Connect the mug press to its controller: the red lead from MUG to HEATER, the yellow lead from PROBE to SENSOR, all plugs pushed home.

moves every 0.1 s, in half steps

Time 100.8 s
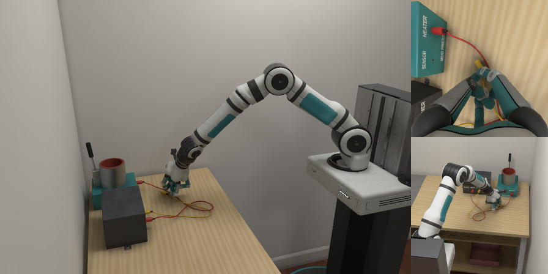C521 R453678573457586528572551454039t500528600i505497647m516522608r484521608l493499646e558558550

R500498500
hold
Ri501500499l496497501
Ri508499501l493496501
Rl493496501
Ri508498501l495498500
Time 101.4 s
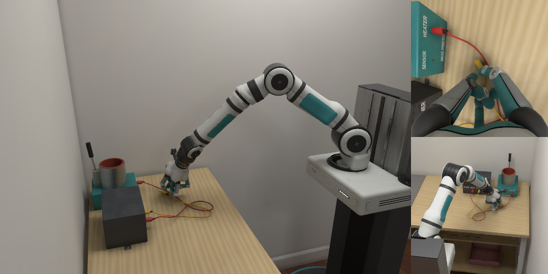C521 R453678573457586528572551454039t500528600i508497647m516522608r484521608l488496646e558558550

Ri506498500
Ri503499499
hold
hold
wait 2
R504510499497494497500
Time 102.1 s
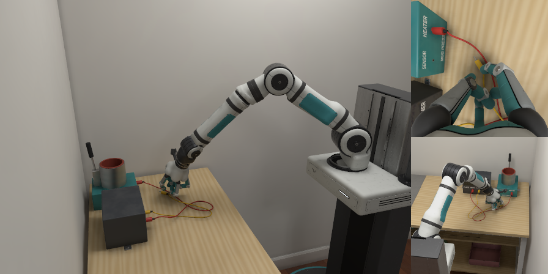C521 R453679573457586528572551454039t500528600i515495647m516522608r484521608l485495646e558558550

R504520499496490493500
R503522501496492495500
R501520502
R503518501
R503512501
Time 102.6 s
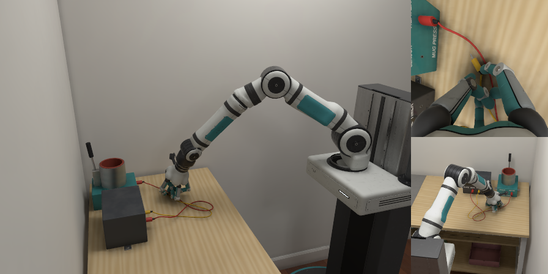C521 R453685573459588524576548456039t500528600i515495647m516522608r484521608l485495646e555562552

R502506499
R502504499
R503502501
R502500506
hold
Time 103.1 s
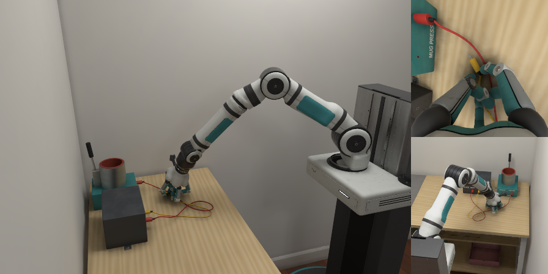C521 R453686573459588524576548456039t500528600i515495647m516522608r484521608l485495646e555562552

R503498503
hold
hold
hold
hold
R501496502
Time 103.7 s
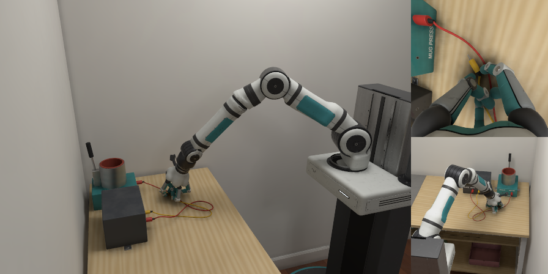C521 R454686574459588524576548456039t500528600i515495647m516522608r484521608l485495646e555562552

hold
hold
hold
hold
R501500502
hold
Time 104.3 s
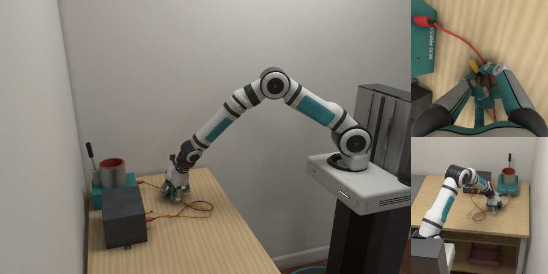C521 R453686574459588524576548456039t500528600i515495647m516522608r484521608l485495646e555562552

hold
hold
hold
Ri493503499l507503499
hold
Ri492503499l507502499
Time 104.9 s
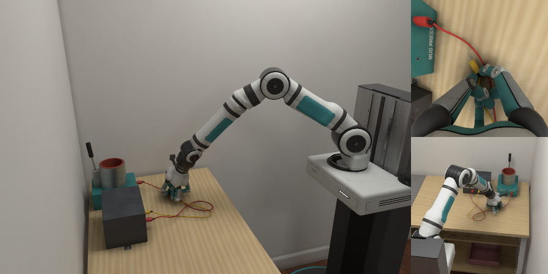C521 R453686574459588524576548456039t500528600i511497647m516522608r484521608l489497646e555563552

Ri493502498l508502498
Ri491502497l508501499
Ri490501496l508501499
Ri488501495l510501497
Ri486501493l512501494
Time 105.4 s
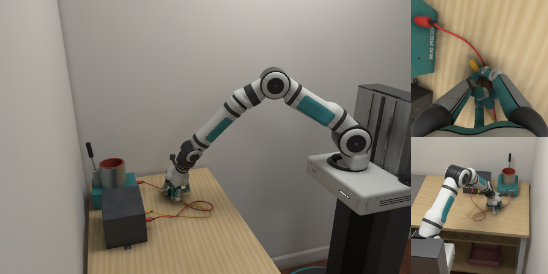C521 R453686574458588524576548456039t500528600i508498648m516522608r484521608l492498648e555562552

Ri486500491l511500494
hold
hold
hold
R501496502i496501496l500499499
